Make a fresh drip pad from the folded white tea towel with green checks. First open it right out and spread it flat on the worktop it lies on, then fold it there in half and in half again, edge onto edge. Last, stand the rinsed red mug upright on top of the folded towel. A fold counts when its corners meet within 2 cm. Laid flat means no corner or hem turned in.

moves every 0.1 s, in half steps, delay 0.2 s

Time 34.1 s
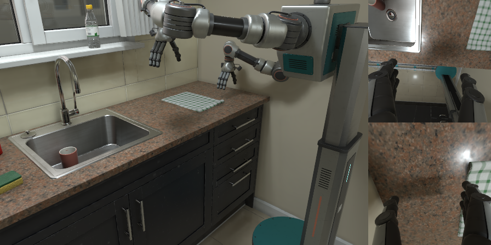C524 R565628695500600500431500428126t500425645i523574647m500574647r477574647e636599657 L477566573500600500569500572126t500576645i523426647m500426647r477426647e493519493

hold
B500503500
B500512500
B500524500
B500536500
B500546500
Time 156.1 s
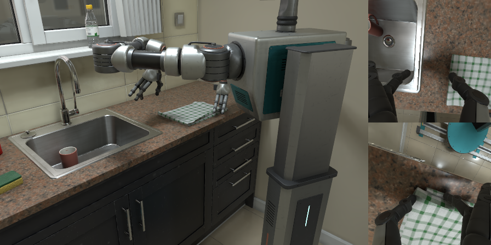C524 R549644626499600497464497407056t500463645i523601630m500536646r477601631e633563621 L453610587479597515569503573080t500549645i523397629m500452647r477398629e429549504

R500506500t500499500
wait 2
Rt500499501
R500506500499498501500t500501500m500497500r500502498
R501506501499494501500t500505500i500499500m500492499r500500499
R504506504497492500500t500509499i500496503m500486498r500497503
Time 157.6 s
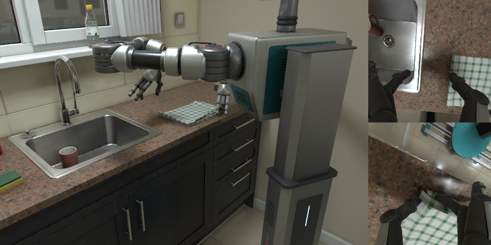C524 R551644627499600497477497403024t500476643i523589640m500519644r477590639e634563621 L453610587479597515569503573080t500549645i523397629m500452647r477398629e429549504

Rt500494502i500514489m500507502r500505496
R503504500t500493501i500510491m500506501r500504496
Rt500492502m500505501r500505496
Rr500505495
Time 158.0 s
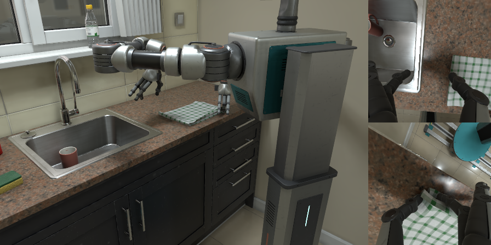C524 R551644627499600498482497402031t500476644i523599633m500525646r477597634e634563621 L453610587479597515569503573080t500549645i523397629m500452647r477398629e429549504

Rt500493501i500502499m500503500
Rt500494501r500502498
Rt500494501
Rm500501500
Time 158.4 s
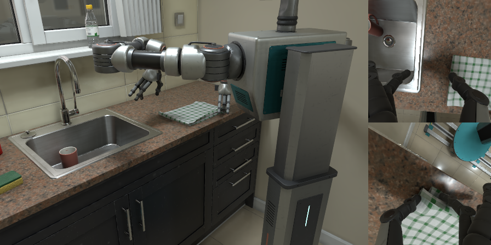C524 R551644627499600498482498402038t500472644i523603629m500528647r477601630e634563621 L453610587479597515569503573080t500549645i523397629m500452647r477398629e429549504

Rt500500501i500499501m500497499
R501502501497500500500t500505499i500497502m500491498r500497503
R501496501t500508499i500494505m500486497r500494505
R501486501i500494505m500490498r500494505
R500476500i500494505m500495499r500494505
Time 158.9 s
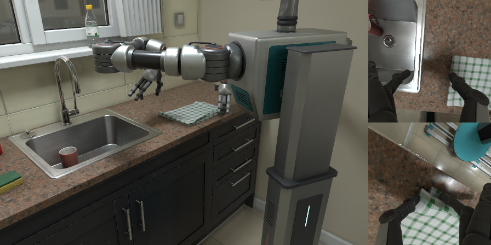C524 R552644627499600497482497402033t500473644i523601631m500524645r477601630e635563621 L453610587479597515569503573080t500549645i523397629m500452647r477398629e429549504

R500470500t500503500i500494505m500500501r500494505e497478503
R500466500i500494505r500493505
R500468500t500500501i500498501m500502502r500496503
R500482500t500497501i500509492m500505502r500510492
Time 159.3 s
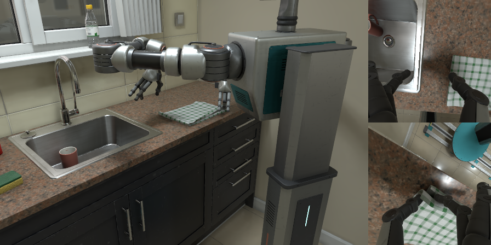C524 R552638627499600497482497402021t500479644i523594636m500517645r477594636e635558622 L453610587479597515569503573080t500549645i523397629m500452647r477398629e429549504

Rt500493501i500511491m500509501r500511492
hold
Rr500504497
Rt500497500
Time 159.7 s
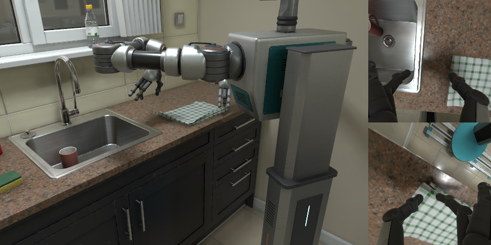C524 R552635627499600497482496402030t500475645i523600631m500524646r477600631e635557622 L453610587479597515569503573080t500549645i523397629m500452647r477398629e429549504

R497500503500502500500t500499500m500499500
R485500516503514503500m500499500
R472500529504526504500
R465502536504532507500r500502498
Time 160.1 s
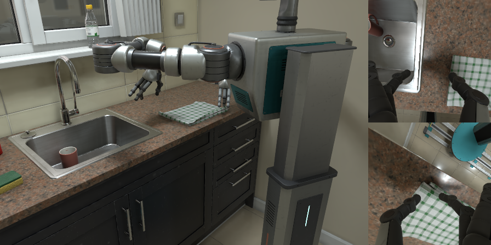C524 R551635628499600497480497402036t500472645i523602629m500526646r477601630e634557622 L453610587479597515569503573080t500549645i523397629m500452647r477398629e429549504

R464502537504532507500
R465500536506532506500
R465500536507532507500
R465500536507532507500
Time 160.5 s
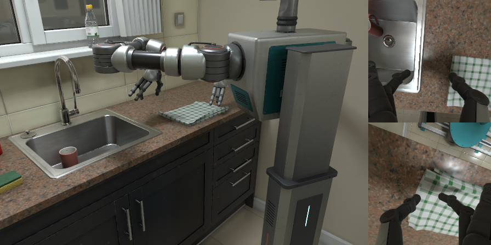C524 R543635636494600501458498409036t500472645i523602629m500526646r477601631e629559621 L453610587479597515569503573080t500549645i523397629m500452647r477398629e429549504

R465500536504532507500
R465502536504532507500e467502493
R464502535507532507500
R464500535507532507500
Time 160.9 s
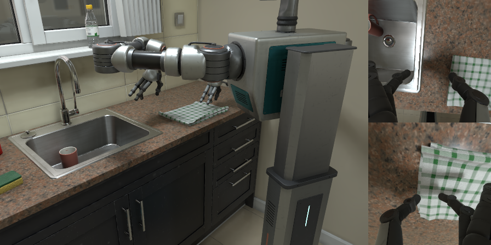C524 R534635645490599507434499424036t500472645i523602629m500526646r477601631e622561620 L453610587479597515569503573080t500549645i523397629m500452647r477398629e429549504

R465500536506532506500
R465500536506532506500
R462500536507532507500
R462500536507532507500
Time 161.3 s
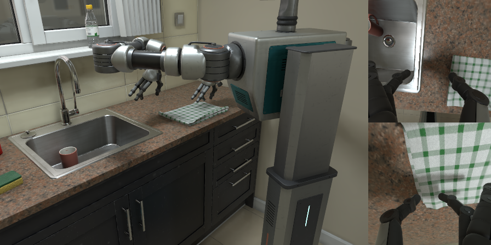C524 R527635652489599513420499440036t500472645i523602629m500526646r477601631e613562617 L453610587479597515569503573080t500549645i523397629m500452647r477398629e429549504

R467500535507530507500
R474502527506524506500
R482502519503516503500
R490500510501508501500
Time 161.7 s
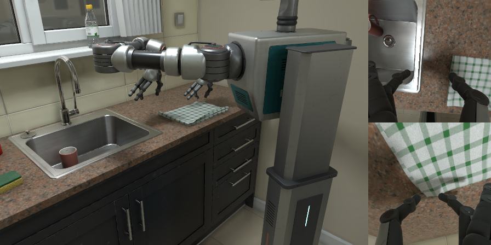C524 R520635659488597520408496461036t500472645i523602629m500526646r477601631e603565613 L453610587479597515569503573080t500549645i523397629m500452647r477398629e429549504

R497498503501502501500
hold
hold
R500522497500498500500
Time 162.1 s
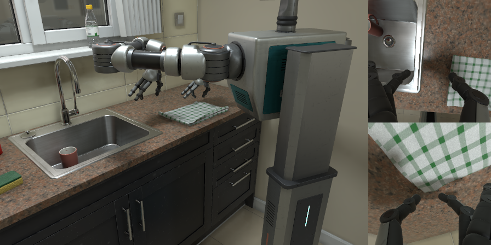C524 R518635661488597521406496466036t500472645i523602629m500526646r477601631e601565612 L453610587479597515569503573080t500549645i523397629m500452647r477398629e429549504

R501540493500496500500
R501538496
R501528499e497508497
R501518499
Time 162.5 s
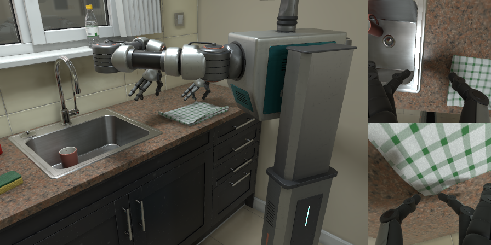C524 R518641660487597521407496464036t500472645i523602629m500526646r477601631e601568611 L453610587479597515569503573080t500549645i523397629m500452647r477398629e429549504

R500512500
hold
R499508499500500500500
hold
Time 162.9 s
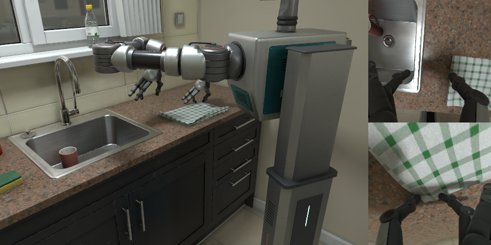C524 R518643660487597521407496464035t500473644i523602629m500526646r477601631e601569611 L453610587479597515569503573080t500549645i523397629m500452647r477398629e429549504

Rt500499501
R500508500t500501501m500498500r500502498
R501508501499498501500t500502500i500499501m500495499r500501499
R503508500500496500500t500506499i500496503m500490498r500499501
R504508501499496499500t500509498i500494505m500485496r500496504
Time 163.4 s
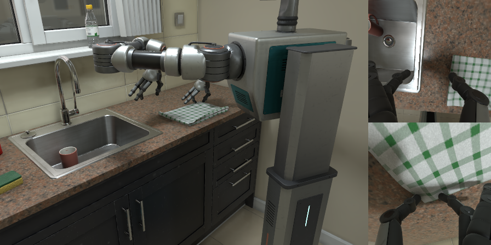C524 R518643660488597522407496464034t500473645i523602629m500525646r477601631e601569611 L453610587479597515569503573080t500549645i523397629m500452647r477398629e429549504

R504508501499496499500t500509498i500494505r500493505
R504506501500496500500t500508498i500494505m500490497r500493506
R504504501500494500500t500507499i500494505m500493498r500493505
R504504501500494500500i500493505m500495499r500493504
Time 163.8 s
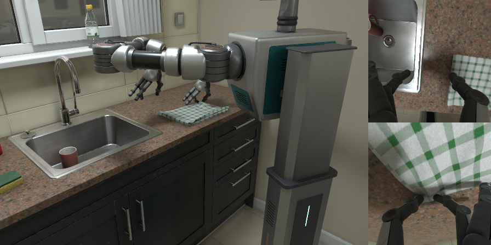C524 R519644661488597522408498461013t500481643i523597634m500512643r477595636e602569611 L453610587479597515569503573080t500549645i523397629m500452647r477398629e429549504

R504504499499494499500t500505500m500496499r500494504
R506502500499492499500t500504500m500496500r500494503
R504502501500492500500t500504500i500496503m500496500r500494503
R503504500i500495503m500495499
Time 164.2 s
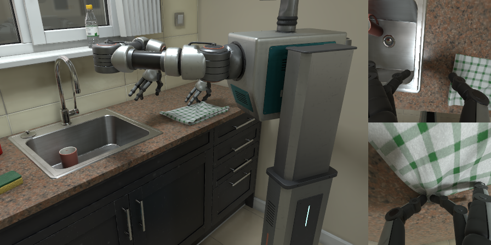C524 R520644661488597521410498457003t500487642i523591639m500507642r477587641e603569612 L453610587479597515569503573080t500549645i523397629m500452647r477398629e429549504

Ri500496502m500496499r500495502
Rt500502500i500498501m500498500r500495502
Rt500500501i500497502m500500501r500498501
R501504501500500497500t500499501i500497502m500502501r500504498
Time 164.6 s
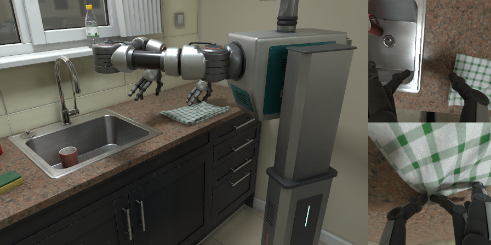C524 R521644661487597521411498454002t500487643i523589640m500508643r477580644e604569612 L453610587479597515569503573080t500549645i523397629m500452647r477398629e429549504

Ri500500499m500502501r500508496
Rt500498501i500503498m500503502r500510495
Ri500503497m500503502r500510494
Ri500504497m500503502r500509494
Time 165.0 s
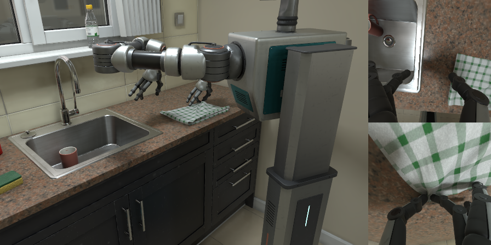C524 R521644661488597521411499454004t500487643i523590639m500509644r477584642e603569612 L453610587479597515569503573080t500549645i523397629m500452647r477398629e429549504

Ri500505496r500507495
Rt500498501i500505496r500506496
Ri500505497r500505497
Rm500503501
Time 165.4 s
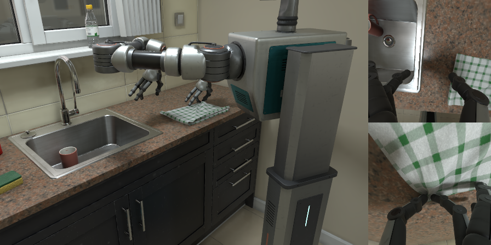C524 R521644661488597521411499454004t500487643i523595635m500509645r477595635e603568612 L453610587479597515569503573080t500549645i523397629m500452647r477398629e429549504

R500500500t500497502i500503498m500505502r500502498
R500492500t500495502i500503498m500507502r500503497
R500484500t500493501i500503497m500509502
R501474501500498500500t500496501m500505501
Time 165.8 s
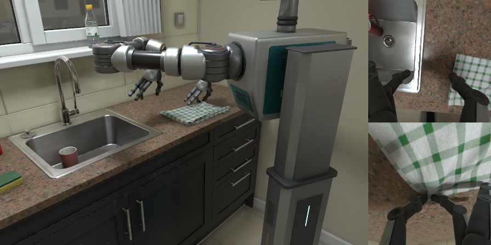C524 R521643661488597521411499454007t500486644i523600632m500511645r477598634e604568612 L453610587479597515569503573080t500549645i523397629m500452647r477398629e429549504

R506456503500492500500t500492500i500503497m500508500
R514448505499486501500t500488500m500511500
R526464508500476503500t500484500m500516500
R534488514500468503500t500482500m500518500e548486519
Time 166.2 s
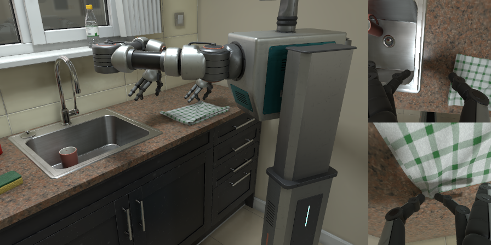C524 R522636661487597521413499451023t500479645i523599632m500520647r477598633e608563615 L453610587479597515569503573080t500549645i523397629m500452647r477398629e429549504

R537500516499464501500t500485500m500514500
R537500516500464500500
R537500514501464501500
R537500514500464503500
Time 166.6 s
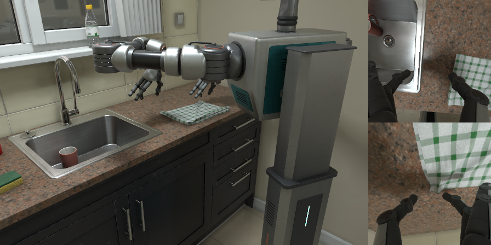C524 R529633664481597517427498431059t500461645i523600632m500538647r477598633e618562619 L453610587479597515569503573080t500549645i523397629m500452647r477398629e429549504

R537500514500462503500i500504496
R537500516500462503500
R536502515499464501500i500503497
R536502515500464503500
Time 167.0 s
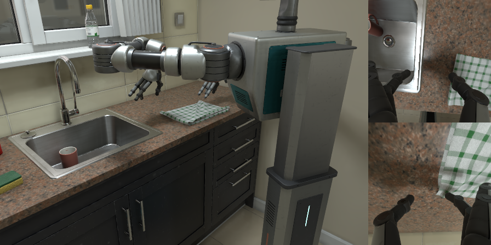C524 R538633668474596510453497412065t500458645i523600632m500540647r477598633e627562621 L453610587479597515569503573080t500549645i523397629m500452647r477398629e429549504

R534506514500464503500
R534510514500464503500i500503498
R533512515500464506500e518504501
R531514516502464507500i500503497
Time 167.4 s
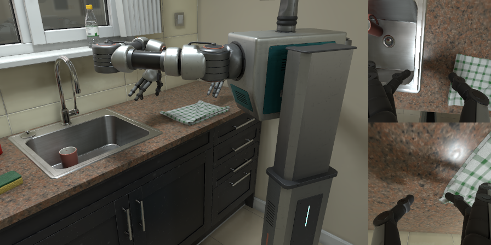C524 R544634670471596503476496403065t500458645i523600632m500540647r477598633e632564621 L453610587479597515569503573080t500549645i523397629m500452647r477398629e429549504

R530514515500464506500
R531514514500466506500i500501499
R531514514500464506500
R531514514500466506500
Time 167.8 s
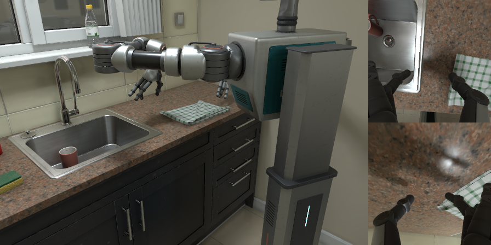C524 R551637673467594495503496400065t500458645i523602629m500540647r477598633e635566621 L453610587479597515569503573080t500549645i523397629m500452647r477398629e429549504

R523512511500472506500
R516510507500480503500
R507504504501490501500
R501500501
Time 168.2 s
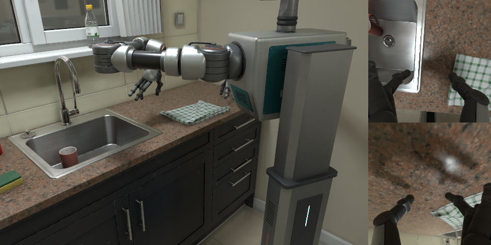C524 R557639676465593487526496404065t500458645i523603629m500540647r477598633e634569620 L453610587479597515569503573080t500549645i523397629m500452647r477398629e429549504

hold
hold
L537520519496500496500t500496500m500503500
L574540541493500493500t500490500m500509500
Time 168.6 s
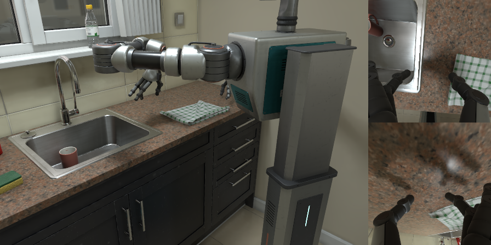C524 R558640676465593487529497404065t500458645i523603629m500540647r477598633e634569620 L453610587479597515569503573080t500549645i523397629m500452647r477398629e429549504

L590546551491500492500t500488500m500512500
L590546551491500492500m500512500
L588546547491500492500t500491500m500512500
L587546542493500490500t500489500m500512500
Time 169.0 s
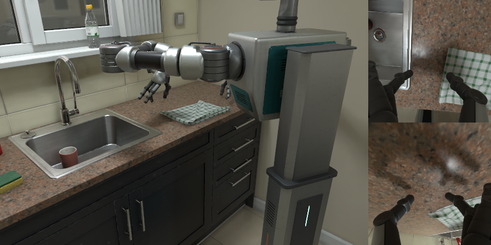C524 R558640676465593487529497404065t500458645i523603629m500540647r477598633e634569620 L468618596484598510569504572062t500541645i523397629m500461647r477398629e435554522

L586546544493500490500t500488500m500512500
L583550544491500489500t500488500m500507500e552528570
L576552537491500489500t500495500m500505500e549530559
L561548529493500490500t500494500m500504500e545530549
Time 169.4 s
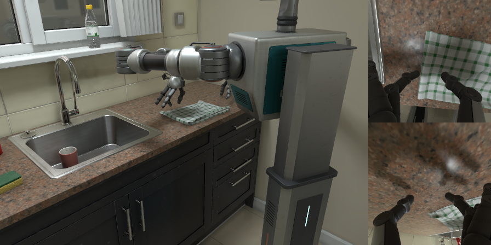C524 R558640676465593487529497404065t500458645i523603629m500540647r477598633e634569620 L490630607492600502569504572035t500528645i523397629m500476647r477398629e446560539

L541542518494500494500t500498499i500501500m500504499
L521532510499500496500t500493498i500504503m500511497r500502502
L509526503500500497500t500498499i500499500m500502499r500499500
L503520500t500495499i500501501m500507498r500502502
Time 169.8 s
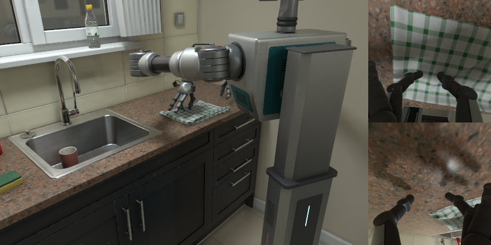C524 R558640676465593487529497404065t500458645i523603629m500540647r477598633e634569620 L500638611497600497569504572026t500524645i523398630m500480646r477398629e454566547

L500514500t500500501i500498499m500496502r500499499
L500510500
hold
L500502500
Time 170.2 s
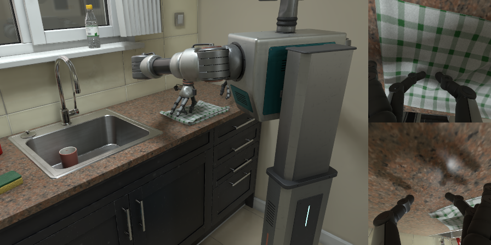C524 R558640676465593487529497404065t500458645i523603629m500540647r477598633e634569620 L500643612498600497569503572019t500521644i523398629m500484646r477398630e454568547

Lm500499500
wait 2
L496500496
L493500493
L491500492
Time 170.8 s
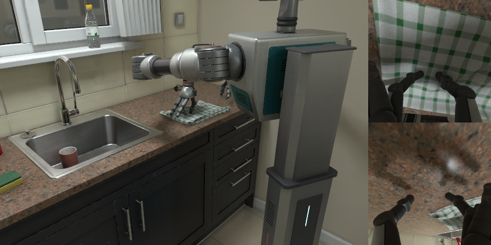C524 R558640676465593487529497404065t500458645i523603629m500540647r477598633e634569620 L500643611498600497569503572023t500521645i523397629m500480647r477397629e454568547

L491500492t500501501
L491500492
L491500492t500501500
L491502492
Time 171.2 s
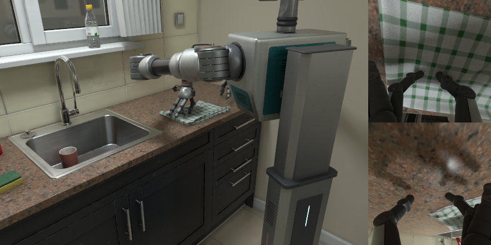C524 R558640676465593487529497404065t500458645i523603629m500540647r477598633e634569620 L498643609498600498569503572025t500523646i523397629m500480647r477397629e452568545

L493502493t500499500
L496500496t500499500
hold
Lt500498499
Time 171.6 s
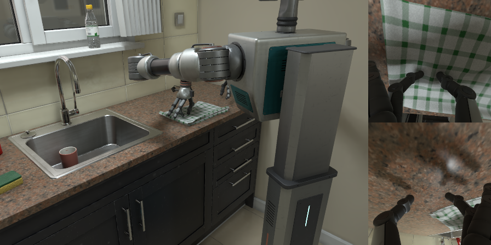C524 R558640676465593487529497404065t500458645i523603629m500540647r477598633e634569620 L497643608498600497569503572025t500523645i523397629m500480647r477397629e451567543

hold
R499498496501498499500t500497500m500503500
R495486473508490494500t500492500m500509500e527478504
R492472448515482490500t500488500m500512500e548470505
R495468434518478490500e550468506
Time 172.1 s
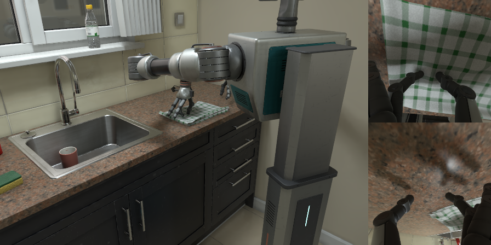C524 R557639674467594488532499405070t500455645i523603629m500543647r477598633e636567621 L497643608498600497569503572023t500521645i523397629m500480647r477397629e451567543

R493468432518476490500e538474504
R489474431517476488500e523476502
R483480431517478488500e509478503
R476490427517478488500e499482501
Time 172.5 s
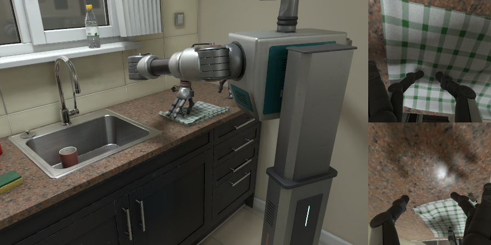C524 R556632659476597497548509413088t500446645i523603629m500552647r477598633e645561622 L497643608498600497569503572023t500521645i523397629m500480647r477397629e451567543

R470498421517478488500 Lt500501501
R466506417515476490500
R463510420514478488500
R469512434511484491500
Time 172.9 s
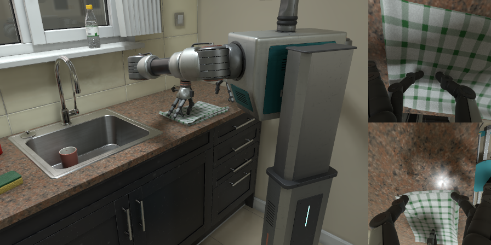C524 R550631642484598507563516424089t500446645i523603629m500552647r477598633e643559622 L497643608498600497569503572024t500522645i523397629m500480647r477397629e451567543

R477508452508488494500
R488504475
R497502494500498500500 Lt500500499
hold
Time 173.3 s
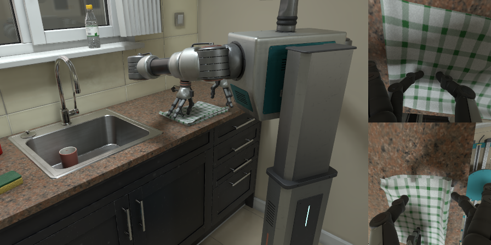C524 R545633632488598513571518431089t500446645i523603629m500552647r477598633e637559622 L497643608498600497569503572024t500522645i523397629m500480647r477397629e451567543

hold
R499506501497500497500
R497514503496500496500
R496528504494500494500
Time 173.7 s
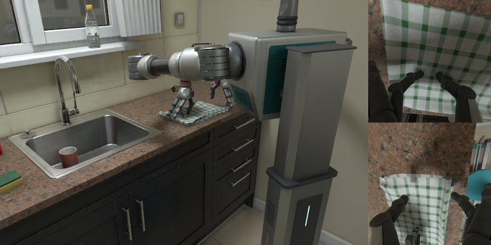C524 R545633632488599511571517432089t500446645i523603629m500552647r477598633e636559622 L497643608498600497569503572024t500522644i523397629m500480647r477397629e451567543

R497536506493500493500
R499534504
R499528501499500499500
R500520500
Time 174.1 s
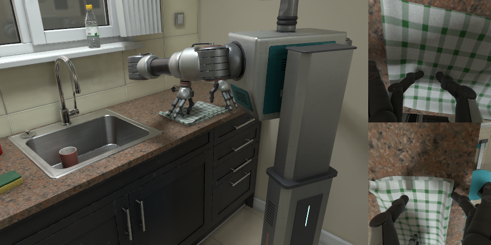C524 R545640633492599507571511431089t500446645i523603629m500552647r477598633e633563621 L497643608498600497569503572024t500522644i523397629m500480647r477397629e451567543

R500512500 Lt500500501
hold
R500508500
Rm500501500 L499502501
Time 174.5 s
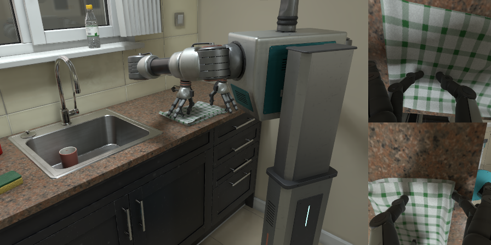C524 R545642633493599507572510431089t500446645i523603629m500552646r477598633e632564621 L497643608498600497569503572024t500522645i523397629m500480647r477397629e451567543

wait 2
Rm500501501
hold
L497502497
L494502494t500500499
L491502494
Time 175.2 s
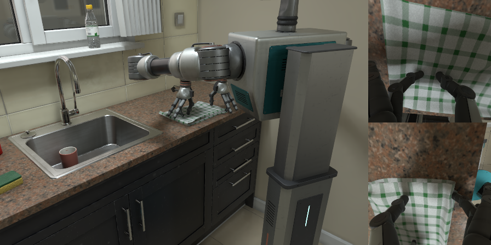C524 R544642633493600507572510431089t500446645i523603629m500553646r477598633e632564621 L497643608498600497569503572024t500522645i523397629m500480647r477397629e451567543

Rm500502501 L491502494
L490502493
L491502492
L493500493t500499500
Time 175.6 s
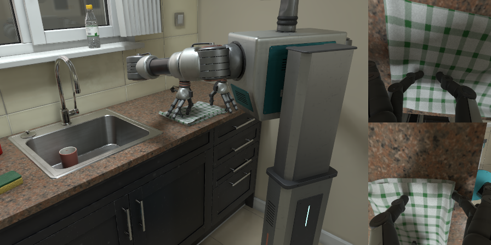C524 R544642633493600507572510431089t500446645i523603629m500553646r477598633e632564621 L495643606498600498569503572024t500522645i523397629m500480647r477397629e449567541

L494500494
hold
L497502500
R501508499501500501500
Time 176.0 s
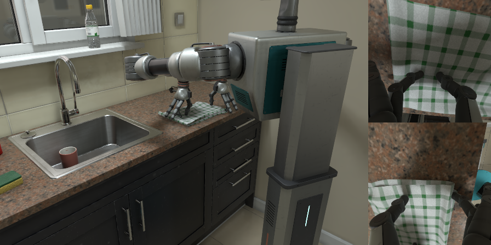C524 R544642633493600507572510431089t500446645i523603629m500553647r477598633e632564621 L494643605498600498569503572024t500522644i523397629m500480647r477397629e448567540

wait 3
Rm500503500 Lt500500501
L500502503
hold
Rm500504500
hold
hold
L523480494
L551460485
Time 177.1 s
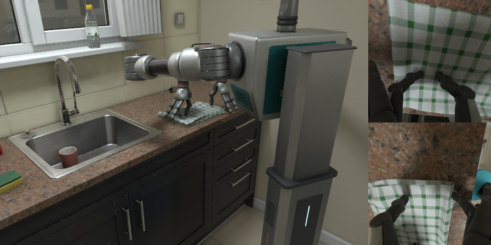C524 R544642633493600507572509431089t500446645i523603629m500553647r477598633e632564621 L494643605498600498569503572023t500521645i523397629m500480647r477397629e448567540

L577468477
R503506500 L590488473
L566508480
L535522489
